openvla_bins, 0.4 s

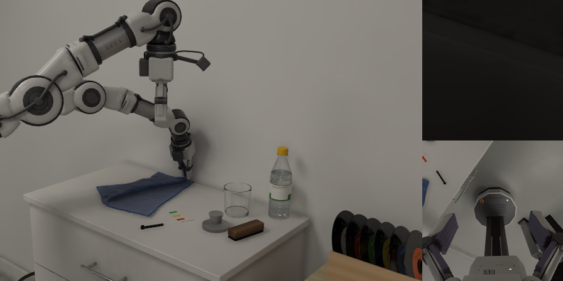R -110 -54 1216, -3 96 28, 7 28 -96, 96. L -84 117 1898, 12 81 57, 92 13 -37, 5. Camera 672, 2 -96 -28

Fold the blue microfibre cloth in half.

128 128 128 128 128 128 255 123 117 118 128 128 128 93
